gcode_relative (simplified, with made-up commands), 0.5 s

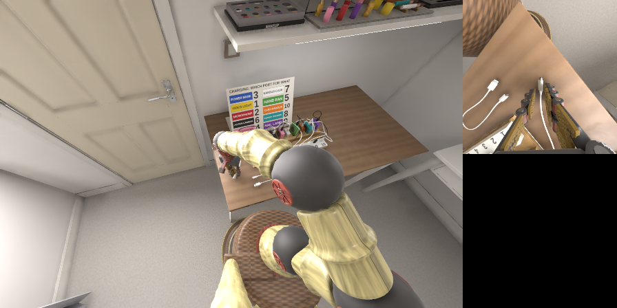R 389 171 26, -8 -21 -97, 35 91 -23, 21. Base. Camera 42 194 816, 51 0 -86, 1 -100 0

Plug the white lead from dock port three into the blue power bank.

G91 G1 X0.2 Y0.9 Z1.2 A-3.2 B1.3 C-0.1 S0.0
